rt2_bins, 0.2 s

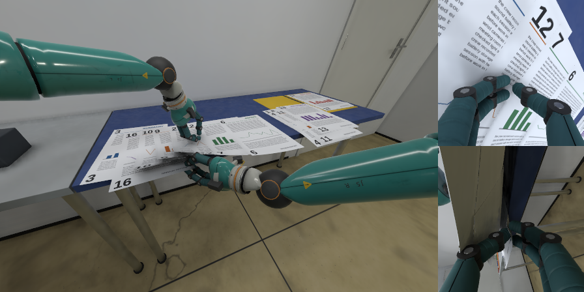R 504 82 754, 54 80 -26, -13 -22 -97, 0, tips 0 -8 147, 12 5 148, -12 6 148. L 657 81 770, 35 -25 -90, 76 -49 43, 2, tips 0 10 145, 12 -9 146, -12 -9 146. Base. Head 0 35. Camera 196 0 1040, 82 0 -57, 0 -100 0

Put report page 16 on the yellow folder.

0 128 128 128 128 128 128 255 128 128 128 128 128 128 128 128 128 128 128 128 128 128 128 248 128 128 128 128 128 128 128 128 128 128 128 128 128 128
